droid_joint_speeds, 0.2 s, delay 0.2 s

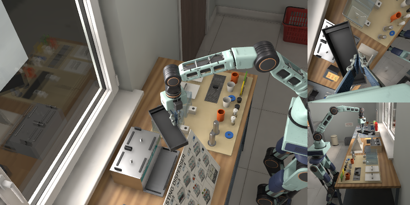R joints -27 38 -1 64 1 78 71, 566 267 331, -1 0 -100, -71 -71 1, 3. Torso joints 416. Base. Camera 202 1181 1583, 30 -59 -75, -93 -36 -8

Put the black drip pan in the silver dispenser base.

[-0.17, 0.12, -0.13, -0.21, 0.09, 0.07, 0.79, 1.00, 0.000, 0.000, 0.000, 0.00]
